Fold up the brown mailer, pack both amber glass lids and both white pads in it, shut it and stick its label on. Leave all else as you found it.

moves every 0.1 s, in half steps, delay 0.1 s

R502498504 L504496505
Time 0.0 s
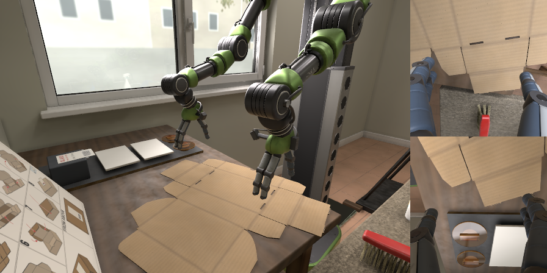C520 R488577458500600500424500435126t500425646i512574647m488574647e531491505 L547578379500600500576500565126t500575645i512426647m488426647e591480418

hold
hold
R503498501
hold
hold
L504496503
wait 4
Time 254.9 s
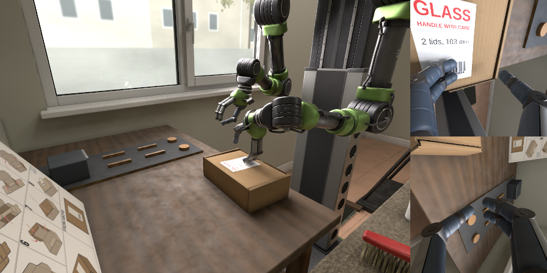C520 R517559469433564461445423468014t500484646i512515647m488514646e598538547 L532575428474587541458451576065t500541645i512458647m488459647e632546425

R500500500 Li500491501m500497500
hold
Li500492501
Lm500498500
hold
R501500502 Li500492501
Lm500498500
Li500492501
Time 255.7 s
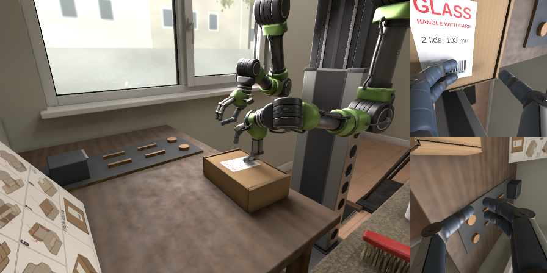C520 R517559469433564461445423468014t500484646i512515647m488514646e598538547 L532575428474587542457451576064t500541645i512460646m488460646e632546425

Lm500499500
Li500493501
hold
L505514506m500499501
L506500504
L509476500
L514456482500498500500
L522442454493496504500m500501500
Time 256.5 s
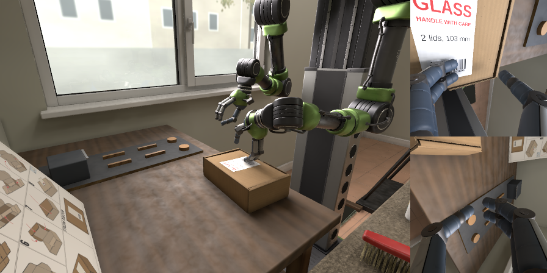C520 R517559469433564461445423468014t500484646i512515647m488514646e598538547 L533574429475587542457451576066t500541645i512456647m488459647e633546425

L535444425484494508500i500504499
L542456404477494511500i500507499
L548466392472492511500m500501499
L549472385470492512500
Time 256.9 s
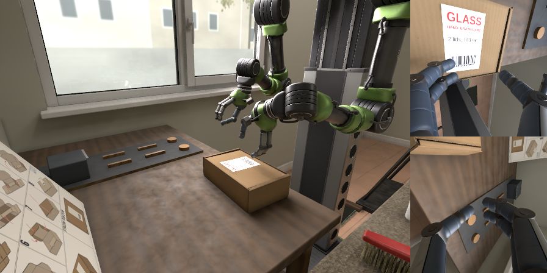C520 R517559469433564461445423468014t500484646i512515647m488514646e598538547 L538566417470589534457456578064t500541645i512459647m488460647e634546426

L550474384469490513500
L551474382469490513500
L551474382468490511500
L551474382468490511500
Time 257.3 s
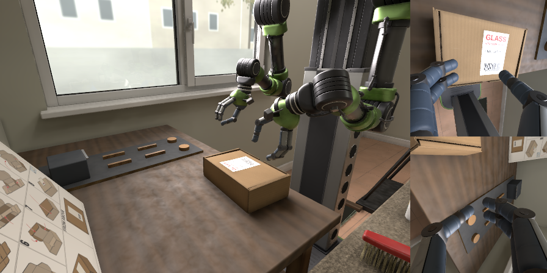C520 R517559469433564461445423468014t500484646i512515647m488514646e598538547 L545561398462591517455465582063t500541645i512460647m488461646e636546427

L550474382468490511500
L550474382468492511500
L550474382468492511500
L551474382469490513500
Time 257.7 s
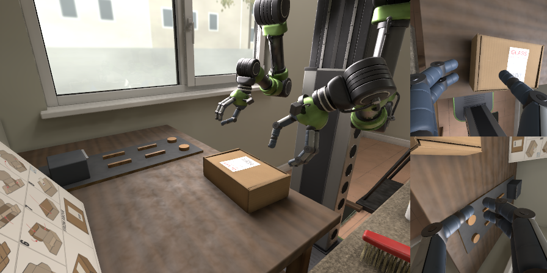C520 R517559469433564461445423468014t500484646i512515647m488514646e598538547 L553557378455589500453477585063t500541645i512460647m488461646e634546425

L543478401474492510500
L529486437483494506500
hold
L505498491
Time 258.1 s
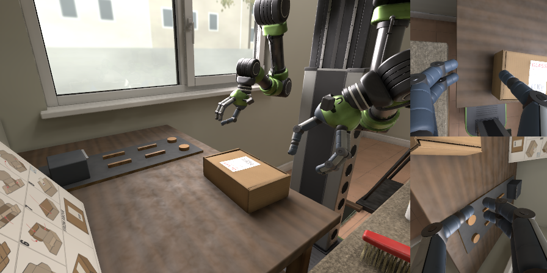C520 R517559469433564461445423468014t500484646i512515647m488514646e598538547 L559554363451586487451485586063t500541645i512460647m488461646e634546423

hold
hold
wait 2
Rt500496500i500504500m500504500
Rt500488500i500513500m500513500
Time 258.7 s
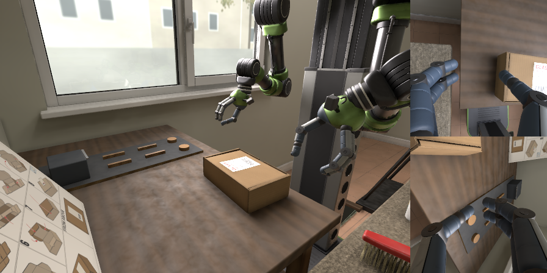C520 R517559469433564461445423468014t500484646i512515647m488515646e598538547 L559554363451586486450486586063t500541645i512460647m488461646e633546423

Rt500480500i500520500m500520500
Rt500480500i500520500m500520500
hold
Rm500507500
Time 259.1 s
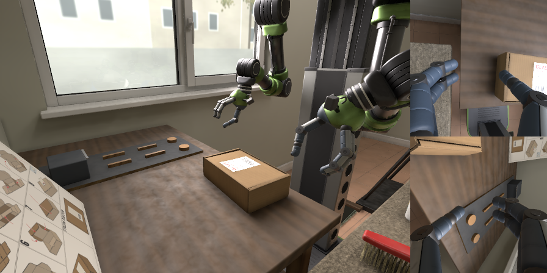C520 R517559469433564461445423468054t500463646i512535647m488534646e598538547 L559554363451586486450486586063t500541645i512460647m488461646e634546423

hold
hold
hold
hold
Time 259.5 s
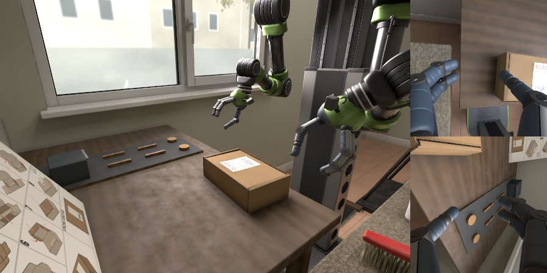C520 R517559469433564461445423468062t500460646i512539647m488539647e598538547 L559554363451586486450486586063t500541645i512460647m488461646e634546423

hold
hold
hold
hold
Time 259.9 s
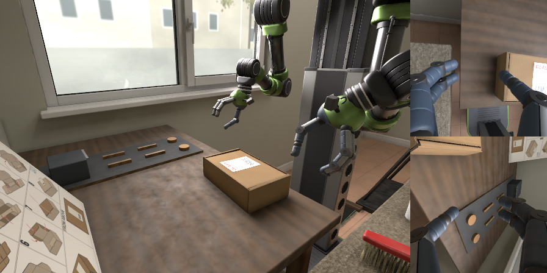C520 R517559469433564461445423468062t500460646i512539647m488539647e598538547 L559554363451586486450486586063t500541645i512460647m488461646e634546423

done
